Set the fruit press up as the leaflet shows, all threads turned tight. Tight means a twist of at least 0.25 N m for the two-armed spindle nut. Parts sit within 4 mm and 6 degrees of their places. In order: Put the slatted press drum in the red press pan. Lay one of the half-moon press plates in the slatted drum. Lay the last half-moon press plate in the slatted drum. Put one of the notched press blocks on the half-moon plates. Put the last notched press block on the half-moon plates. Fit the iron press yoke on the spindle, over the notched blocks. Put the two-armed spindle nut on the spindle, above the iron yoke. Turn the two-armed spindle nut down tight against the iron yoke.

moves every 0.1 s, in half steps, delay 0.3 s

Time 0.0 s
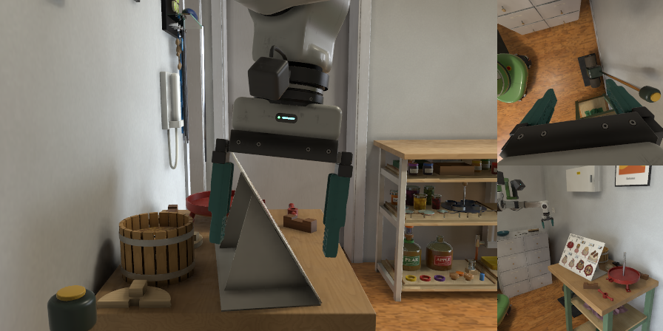C509 R505535351488598487401490509094e574474305

hold
Re502518501
Re503544505
Re505562509
R500498500e505566512
Re506566515
Re502560520
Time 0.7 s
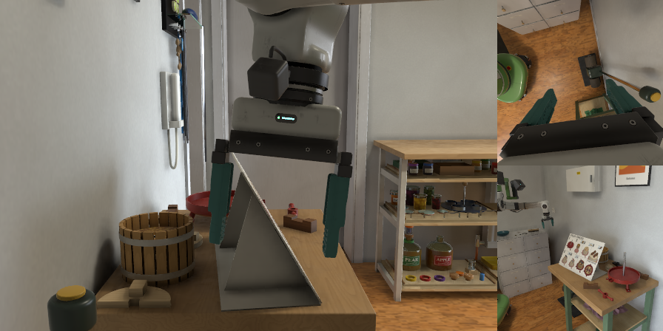C509 R505535351488599487401490509094e575482306

Re502560523
Re502546520
hold
hold
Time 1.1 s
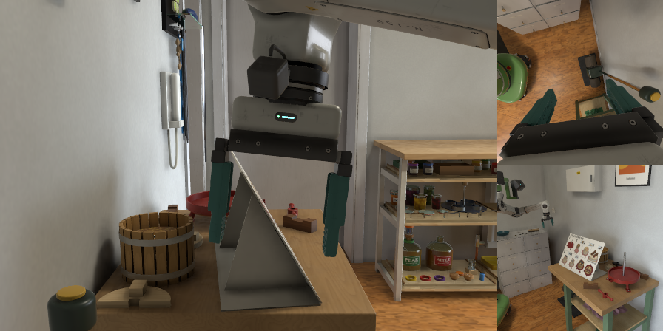C509 R505535351489599487401490509094e576492308

hold
hold
B501497501
B504492504
B507487507
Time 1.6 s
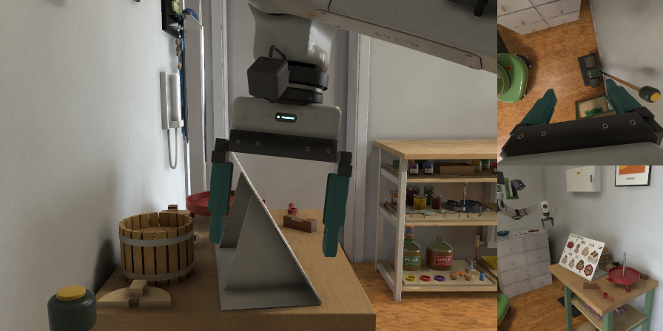C509 R505535351489599487401490509094e576498311

B510481509
B512476512
B514471514
B517466516
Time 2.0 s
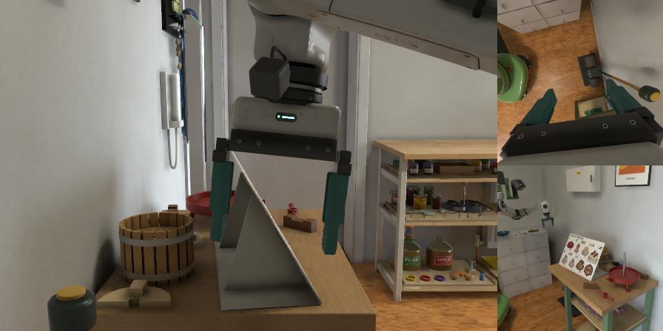C509 R506535354489599487401490507094e577498315

B520461519
B522457521
B524453523
B526449525
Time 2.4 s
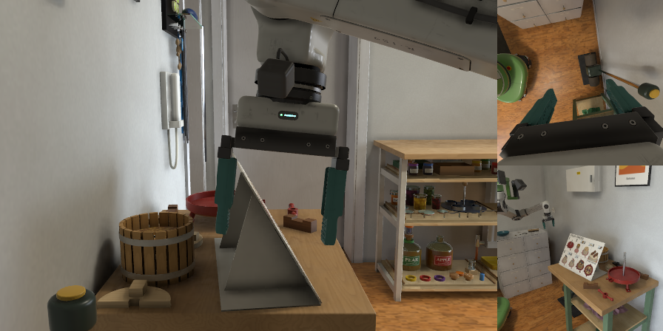C509 R507535361489599486401490502094e580498325

B528446527
B529443528
B530441529
B531439530
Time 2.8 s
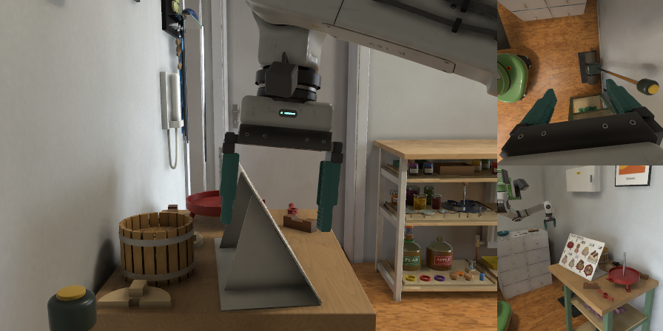C509 R507535369490599486401490495094e582498336

B533438530
B533437531
B533436531
B533436531
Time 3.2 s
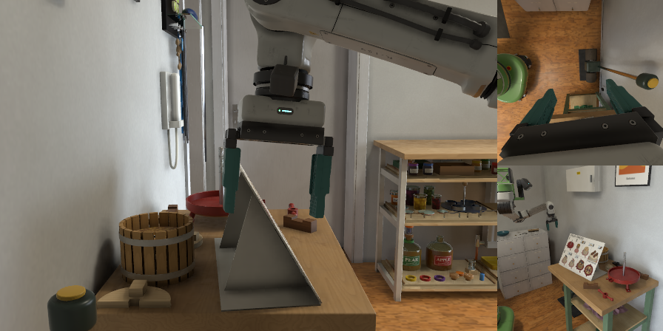C509 R507535383492599485402490485094e585498360

B533437531
B533438531
B532439530
B530441529
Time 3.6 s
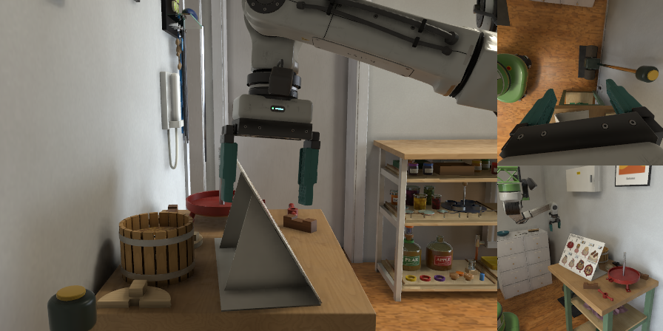C509 R505535396493599484404490476094e585498380

B529443528
B528446527
B526449525
B524453523
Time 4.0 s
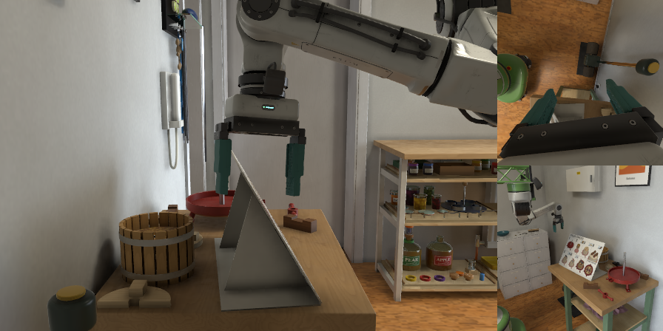C509 R503535406495599484406490468094e584498395

B522457521
B520461519
B518465517
B515470514
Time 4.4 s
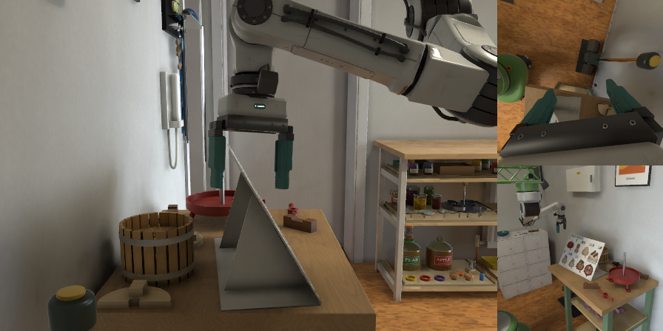C509 R500535417496599483409490460094e581498415

B512476512
B509481510
B507486507
B504491504
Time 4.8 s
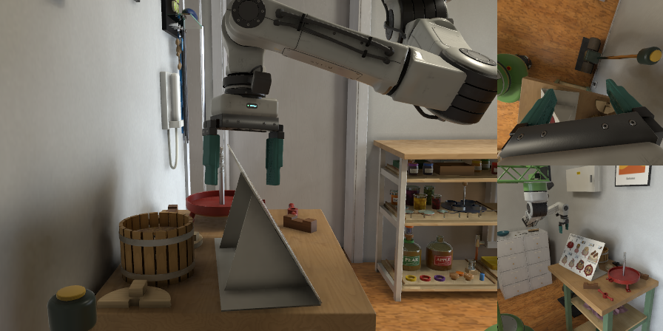C509 R498535422497598483411490456094e579498424

hold
hold
hold
hold
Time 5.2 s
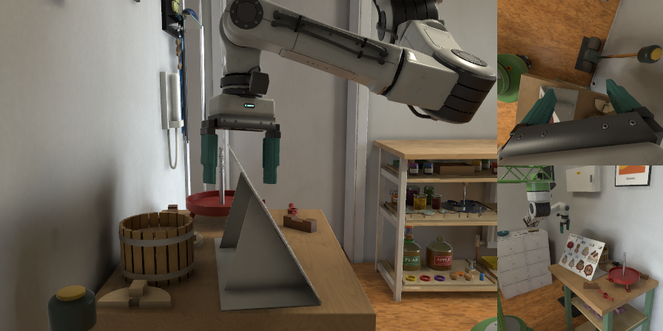C509 R497535424497598483411490455094e579498427

hold
E490500
E464501
E432501
E406502
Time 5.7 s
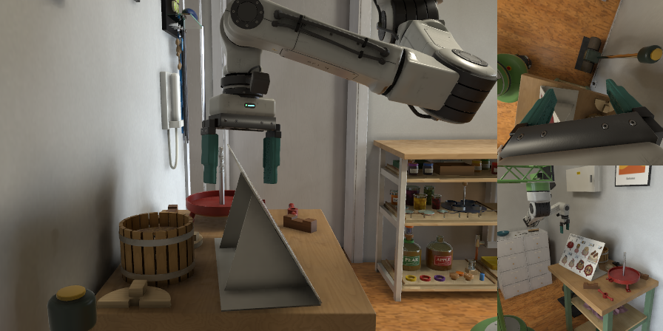C509 R497535424497599483411490455094e579498427

E397502
E408502
E438501
hold
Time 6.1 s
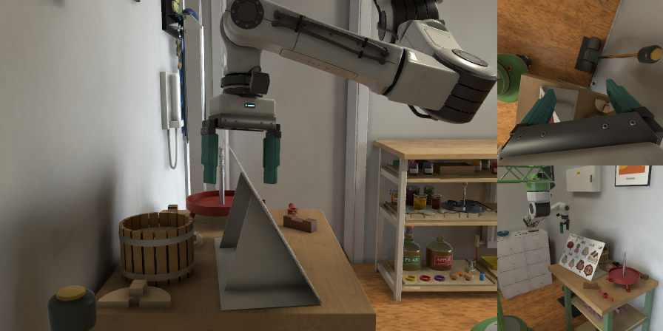C509 R497535424497599483411490455094e579498427

hold
hold
hold
hold
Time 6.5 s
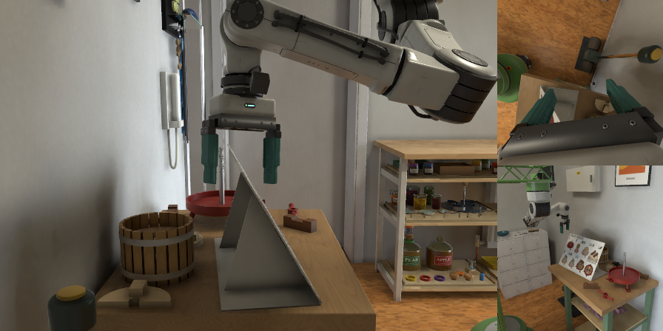C509 R497535424497599483411490455094e579498427

hold
R484506507502496501460e488490498
R463516514502494504460e475480495
R435526522500490513460e466480498
R416532530499486523500e458498507
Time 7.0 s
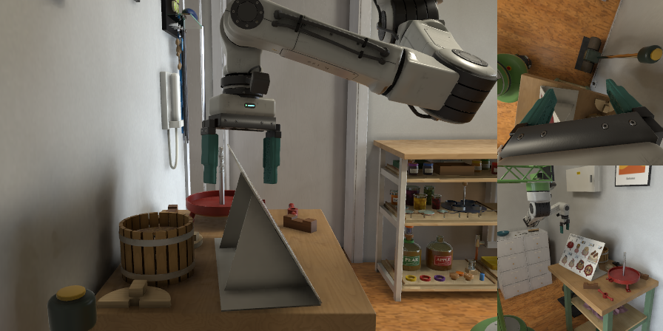C509 R497535424497599483412490455094e579498427

R404534535499486530460
R402536539499486533462
R405536547502486530500
R412538555504486524500
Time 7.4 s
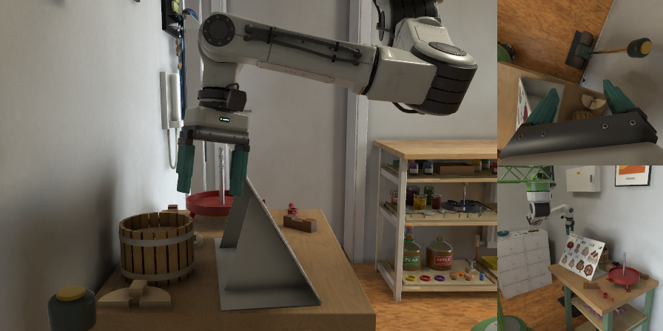C509 R479542430485597482419478446075e569497428

R419536565507486513500
R427536574510484500500
R439536584514484489500e408500546
R448534589516484480500e403492553
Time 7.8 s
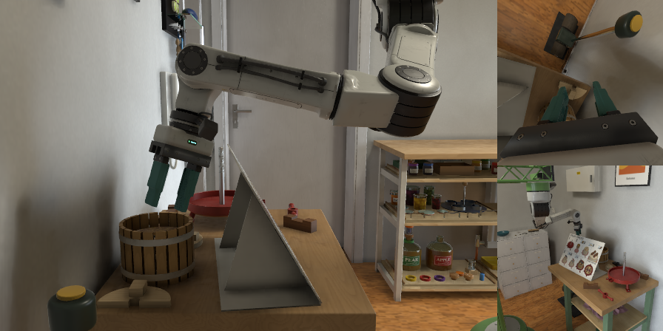C509 R460550441471594483429467437046e558505435

R453530593517484475500e401488561
R454530594516484474500
R455528590515484479500
R457528584511486483500
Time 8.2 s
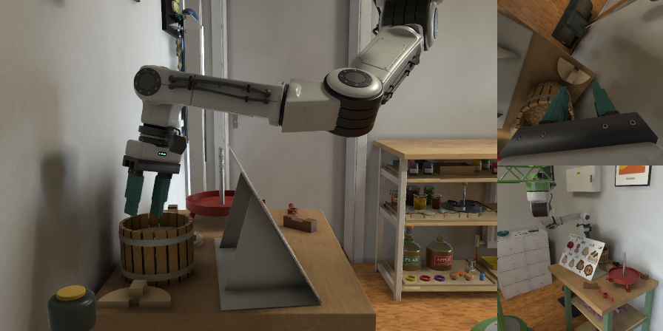C509 R448558460486599491434484426046e537504447

R465522565508488491500
R475512544505492497500
R489504520
R496500507
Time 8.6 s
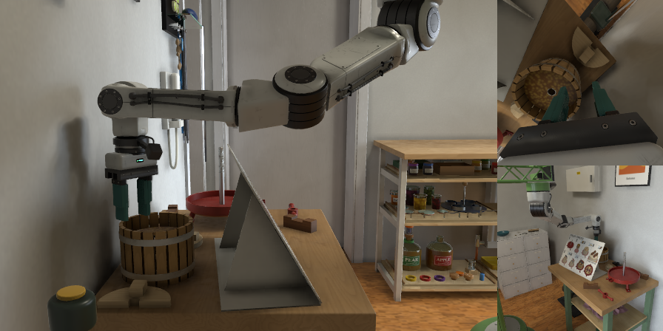C509 R439564478500600499441499419046e521502462

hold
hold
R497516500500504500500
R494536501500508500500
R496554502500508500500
